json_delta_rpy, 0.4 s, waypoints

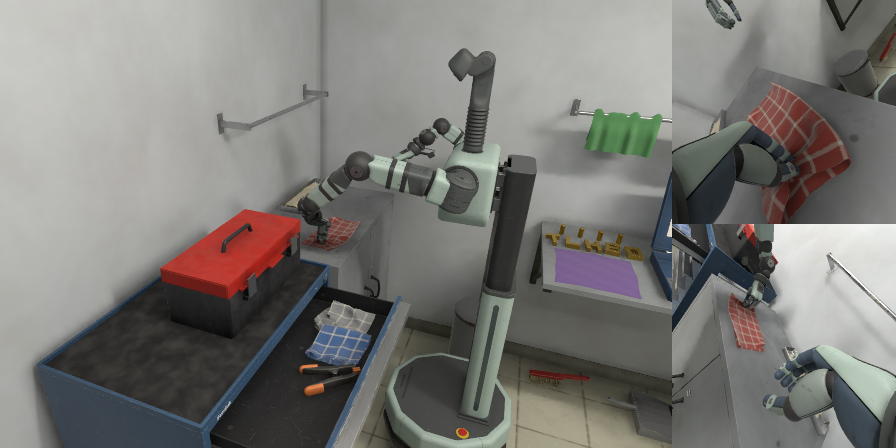R 363 -306 1076, 17 12 -98, 80 56 20, 22, tips 13 22 104, 18 57 105, 3 56 105, -11 57 103. L 544 86 918, 0 0 -100, 9 100 0, 0, tips 11 -32 105, 14 -44 105, 2 -43 105, -11 -39 102. Base. Camera -22 1515 1734, 30 -85 -44, -94 -35 2

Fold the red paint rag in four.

{"right": {"position": {"x": -0.1, "y": 0.0, "z": 0.0}, "thumb": {"thumb_x": -0.1, "thumb_y": 0.1, "thumb_z": 0.0}, "index": {"index_x": 0.1, "index_y": 0.4, "index_z": -0.8}, "middle": {"middle_x": 0.0, "middle_y": -0.1, "middle_z": 0.0}, "ring": {"ring_x": -0.4, "ring_y": -0.5, "ring_z": 0.1}}, "left": {"position": {"x": 0.1, "y": 0.0, "z": 0.1}, "grip": 0.50, "thumb": {"thumb_x": 2.3, "thumb_y": 19.3, "thumb_z": -0.4}, "index": {"index_x": 4.3, "index_y": -21.4, "index_z": -0.8}, "middle": {"middle_x": 0.9, "middle_y": -22.2, "middle_z": -0.3}, "ring": {"ring_x": 0.0, "ring_y": -25.7, "ring_z": 0.4}}, "base": {"forward": 0.0, "left": -0.1, "turn_left": 0.0}}
